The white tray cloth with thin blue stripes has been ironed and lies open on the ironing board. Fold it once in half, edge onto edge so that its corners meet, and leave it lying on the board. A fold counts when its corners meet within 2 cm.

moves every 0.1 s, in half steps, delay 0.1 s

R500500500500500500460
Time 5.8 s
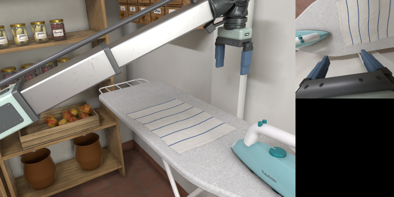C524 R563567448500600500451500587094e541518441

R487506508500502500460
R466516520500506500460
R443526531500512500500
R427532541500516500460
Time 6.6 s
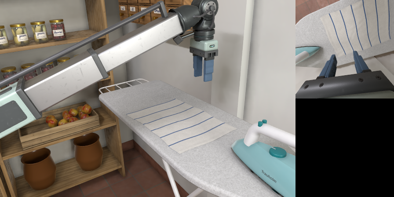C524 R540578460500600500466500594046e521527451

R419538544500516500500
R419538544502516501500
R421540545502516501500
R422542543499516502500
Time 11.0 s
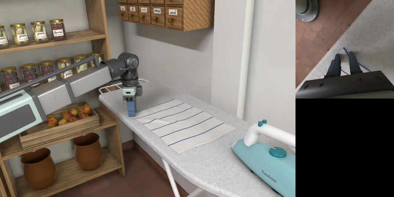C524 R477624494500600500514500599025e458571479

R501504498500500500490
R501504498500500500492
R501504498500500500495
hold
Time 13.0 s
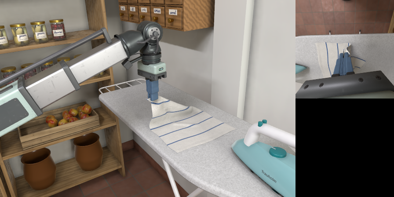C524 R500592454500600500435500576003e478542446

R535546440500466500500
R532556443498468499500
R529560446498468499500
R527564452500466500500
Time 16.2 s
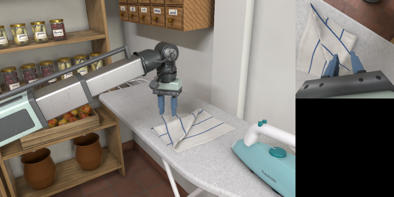C524 R512611468500600499408500539036e491559458

R499520582500506500500
R498524563
R498526542500502500500
R501516517
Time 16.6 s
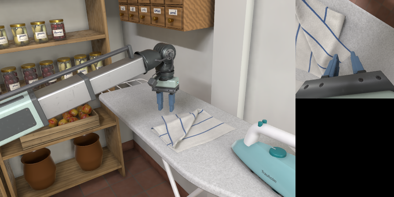C524 R512615482500600499409500541036e491562469

R501506504
hold
hold
hold
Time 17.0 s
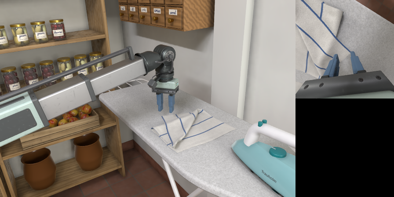C524 R512617483500600499409500542036e491564471

hold
R501506503503502499500
R501520503
R501528503502500501500
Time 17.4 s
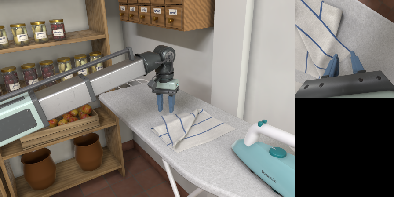C524 R512618483500600500409500542036e491564471

R502526505
R501522503
R500516500
R500510500
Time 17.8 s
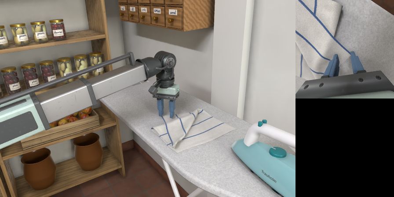C524 R512623484500600500409500542036e491569471

R500506500
R500504500500500500492
R503502499
R504504499500500500490
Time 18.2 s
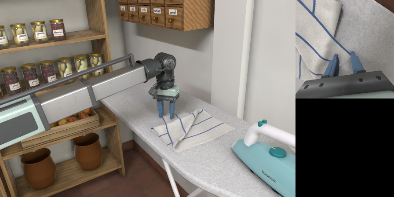C524 R512624484500600500409500542036e491570471

R505504498
R505506498500500500490
R508506496500500500490
R508504496500500500491
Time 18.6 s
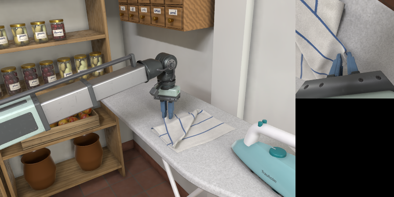C524 R514625483500600500409500542016e492570471

R510504495500500500492
R508506496
R508506496500500500495
hold
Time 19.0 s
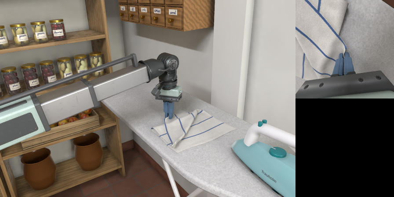C524 R515625482500600501409500542003e494570470

R504506499
hold
hold
hold
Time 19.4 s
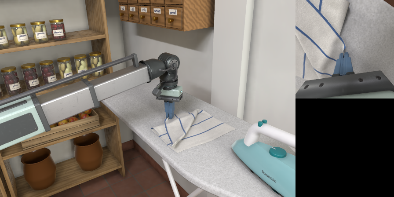C524 R516625482500600501409500542002e494570470

R515474493
R531446483
R541432478
R546434476
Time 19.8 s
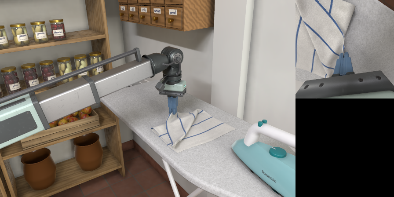C524 R521615479500600501409500542002e499562467

R554434472
R558440471
R562454468
R565470465
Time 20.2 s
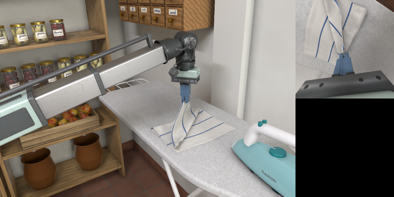C524 R532603474500600501409500542002e508552464

R565492465
R564510467
R561528470
R562544468
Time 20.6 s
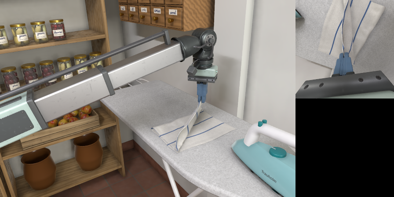C524 R548603465500600501409500542002e525551456

R555554470
R549558474
R541560478
R534556482
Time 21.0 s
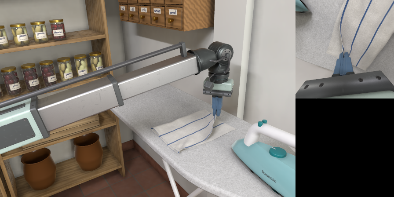C524 R558615460500600501409500542002e534559452

R518536489
R505510498
hold
hold
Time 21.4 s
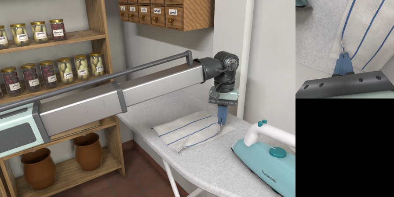C524 R562621458500600500409500542002e538566450

R501504498
R504510495
R504510495
R501506498500500500522
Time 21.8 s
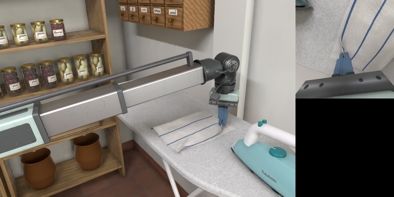C524 R562622458500600500409500542002e538567450

R500502500
hold
hold
hold
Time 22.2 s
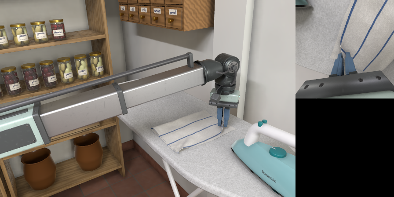C524 R562622458500600500409500542015e539568449

hold
R503502499
R508504494
R518506491
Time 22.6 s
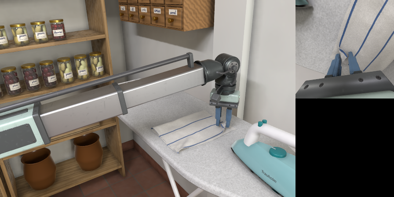C524 R563623457500600500409500542024e539568449

R527506488
R534504486
R536500483
R533500484
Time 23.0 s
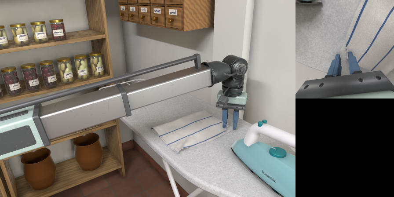C524 R569624455500600500409500542024e544569447

R525504488
R515506494
hold
R503502499
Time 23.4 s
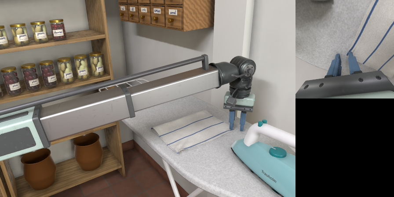C524 R573624452500600501409500542025e550569445

hold
hold
R495480496
R487458489
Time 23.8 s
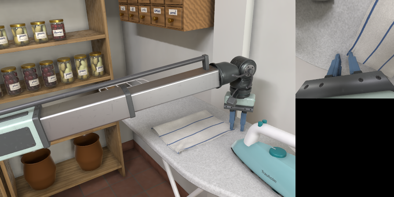C524 R573623452500600501409500542024e549568445

R469448474
R453450463
R443452455
R441456450
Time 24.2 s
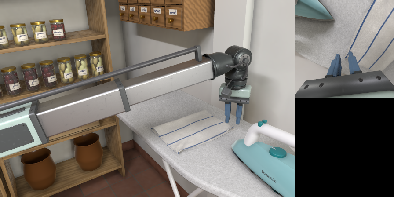C524 R566613446500600500409500542024e544560440

R440456448
R441458450
R442454453
R447450457
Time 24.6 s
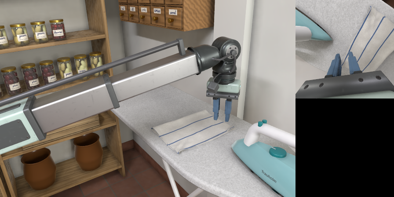C524 R553603435501600501409500542024e530552430

R459458465
R472468478
R487486489
R497496497
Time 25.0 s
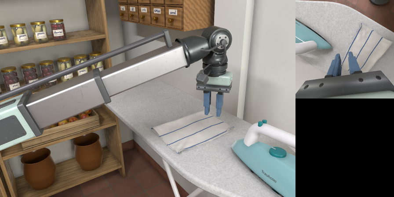C524 R544595428500600501409500542024e521544422

hold
hold
hold
hold
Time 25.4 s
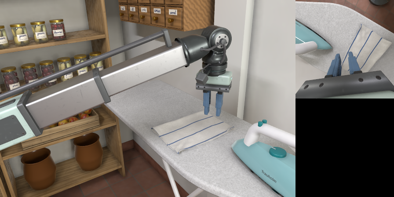C524 R544595428500600500409500542024e521544422

hold
hold
hold
hold
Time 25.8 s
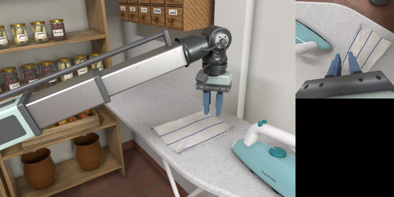C524 R545595428500600500409500542024e521544422

hold
hold
hold
hold
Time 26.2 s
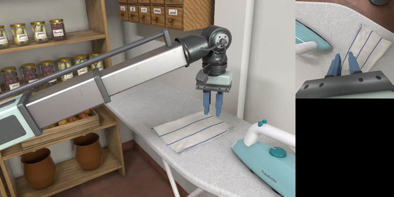C524 R545595428500600500409500542024e521544422

hold
hold
hold
hold
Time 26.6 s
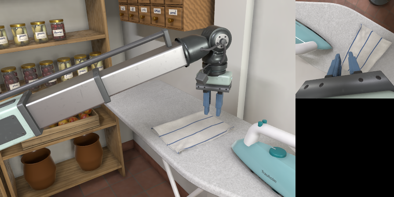C524 R545595428500600500409500542024e521544422

done
